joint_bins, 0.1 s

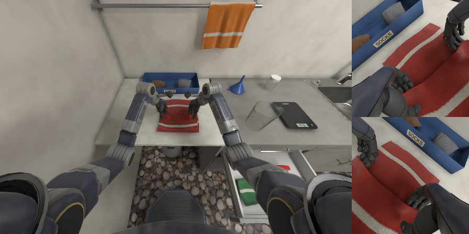R joints 10 44 -27 71 26 -90 11, 569 -102 313, -34 11 -94, 93 20 -31, 38, tips 15 20 124, 21 74 125, 4 73 125, -12 74 121, -28 76 109. L joints 1 43 -18 69 20 -90 11, 570 75 312, -34 -11 -94, -93 20 31, 38, tips 15 -21 124, 21 -73 125, 4 -74 126, -12 -74 122, -28 -76 109. Torso joints 651. Base. Head 0 52. Camera 110 0 883, 61 0 -79, 0 -100 0

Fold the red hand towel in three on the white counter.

128 130 128 125 128 129 127 102 128 128 128 128 128 128 128 128 128 128 128 128 128 128 128 127 130 128 125 128 129 128 101 128 128 128 128 128 128 128 128 128 128 128 128 128 128 128 128 128 128 128 128 128
